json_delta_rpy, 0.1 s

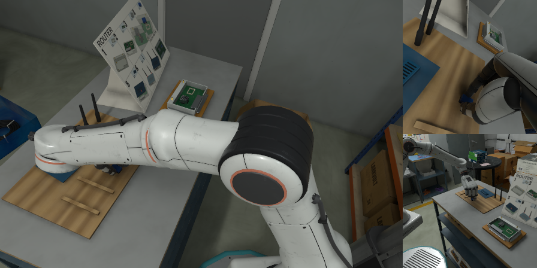R 507 -379 31, -1 -2 -100, -54 -84 3, 1, tips 21 51 177, 23 85 178, 9 62 96, -14 58 85, -30 57 77. Camera 360 102 726, -14 -66 -74, -99 8 11

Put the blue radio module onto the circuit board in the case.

{"arm": {"position": {"x": 0.1, "y": -0.2, "z": 0.4}, "grip": 0.00, "middle": {"middle_x": 0.0, "middle_y": 0.1, "middle_z": -1.3}, "ring": {"ring_x": 0.0, "ring_y": 0.3, "ring_z": -1.1}}}
